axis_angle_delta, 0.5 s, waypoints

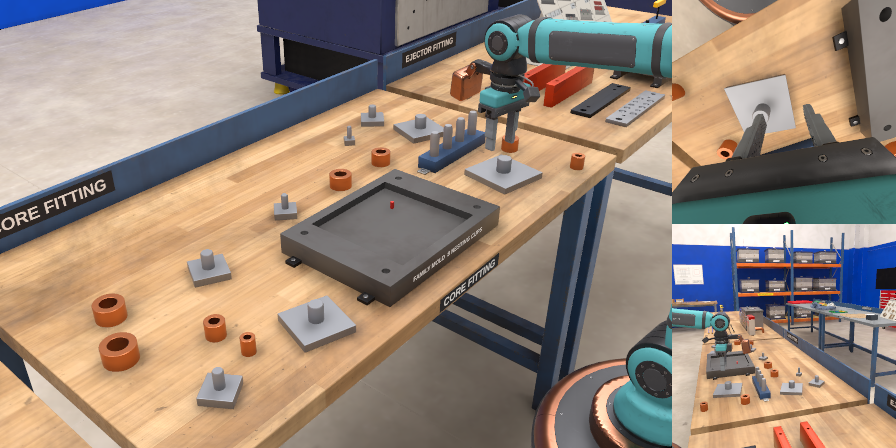R 519 -59 974, 0 1 -100, 20 98 1, 53. Camera -150 1231 1619, 57 -64 -51, -75 -66 -2

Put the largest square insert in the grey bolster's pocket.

position: 1.1 -5.6 -3.8; rotation: -0.37 -0.19 -0.91 1.1
